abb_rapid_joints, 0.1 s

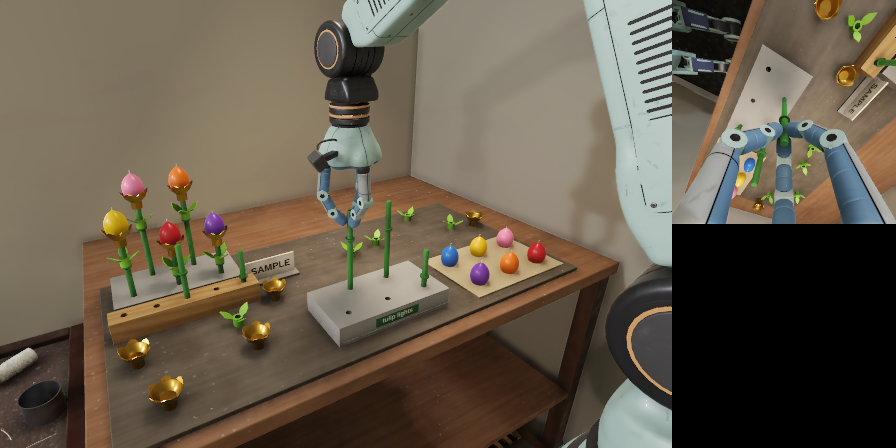R joints 14 6 106 3 58 8, 405 -97 182, 0 0 -100, 92 -38 0, 6, tips 0 -11 146, 10 5 146, -9 5 146. Torso joints 239. Base. Camera 31 407 452, 57 -71 -41, -79 -62 -2
MoveAbsJ [13.7,6.2,106.5,2.7,58.4,7.5], vmax, fine, tool0;
g_MoveTo 5.6;
Set_thumb [0.0,-10.5,146.5];
Set_index [9.9,5.3,146.2];
Set_middle [-9.3,5.2,146.4];
Set_torso [239.0];
Set_base [0.0,0.0,0.0];

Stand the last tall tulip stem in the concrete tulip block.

MoveAbsJ [13.7,6.0,106.3,2.7,58.7,7.5], vmax, fine, tool0;
g_MoveTo 11.0;
Set_thumb [0.0,-14.5,146.4];
Set_index [12.9,7.3,146.2];
Set_middle [-12.2,7.2,146.4];
